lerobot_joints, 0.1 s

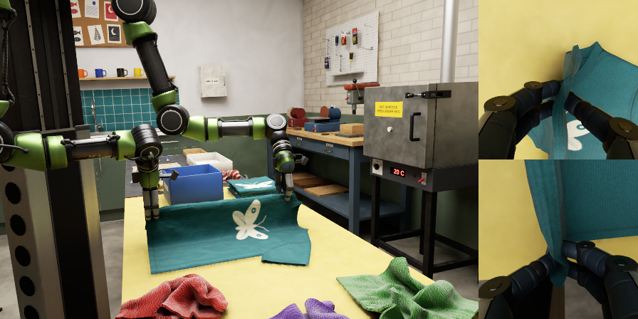R joints -53 -16 106 41 -80 102, 201 61 900, -2 3 -100, 60 -80 -4, 0, tips 0 -6 144, 12 7 145, -12 7 146. L joints 23 9 80 41 -81 99, 531 333 900, 2 -2 -100, 59 -80 3, 0, tips 0 10 145, 12 -6 147, -12 -7 146. Torso joints 785. Base. Camera 829 -771 1227, -38 91 -17, 93 38 -4
{"right_j1.pos": -52.6, "right_j2.pos": -16.1, "right_j3.pos": 106.5, "right_j4.pos": 41.1, "right_j5.pos": -79.9, "right_j6.pos": 101.7, "right_grip.pos": 0, "right_thumb_x.pos": 0.0, "right_thumb_y.pos": -5.8, "right_thumb_z.pos": 143.7, "right_index_x.pos": 11.5, "right_index_y.pos": 7.2, "right_index_z.pos": 145.1, "right_middle_x.pos": -11.5, "right_middle_y.pos": 7.2, "right_middle_z.pos": 145.7, "left_j1.pos": 23.2, "left_j2.pos": 9.2, "left_j3.pos": 80.2, "left_j4.pos": 41.0, "left_j5.pos": -80.7, "left_j6.pos": 99.5, "left_grip.pos": 0, "left_thumb_x.pos": 0.0, "left_thumb_y.pos": 10.4, "left_thumb_z.pos": 145.0, "left_index_x.pos": 11.5, "left_index_y.pos": -6.2, "left_index_z.pos": 147.0, "left_middle_x.pos": -11.5, "left_middle_y.pos": -6.8, "left_middle_z.pos": 146.2, "t1.pos": 785.4, "forward.pos": 0.0, "left.pos": 0.0, "turn_left.pos": 0.0}

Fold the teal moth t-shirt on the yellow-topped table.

{"right_j1.pos": -48.1, "right_j2.pos": -17.2, "right_j3.pos": 110.8, "right_j4.pos": 41.7, "right_j5.pos": -85.1, "right_j6.pos": 100.3, "right_grip.pos": 0, "right_thumb_x.pos": 0.0, "right_thumb_y.pos": 16.3, "right_thumb_z.pos": 130.2, "right_index_x.pos": 11.5, "right_index_y.pos": -9.2, "right_index_z.pos": 137.2, "right_middle_x.pos": -11.5, "right_middle_y.pos": -11.7, "right_middle_z.pos": 136.7, "left_j1.pos": 21.1, "left_j2.pos": 10.0, "left_j3.pos": 82.5, "left_j4.pos": 41.3, "left_j5.pos": -81.5, "left_j6.pos": 103.1, "left_grip.pos": 0, "left_thumb_x.pos": 0.0, "left_thumb_y.pos": -15.1, "left_thumb_z.pos": 130.4, "left_index_x.pos": 11.5, "left_index_y.pos": 16.7, "left_index_z.pos": 135.1, "left_middle_x.pos": -11.5, "left_middle_y.pos": 12.8, "left_middle_z.pos": 135.7, "t1.pos": 785.4, "forward.pos": 0.1, "left.pos": 0.0, "turn_left.pos": 0.0}
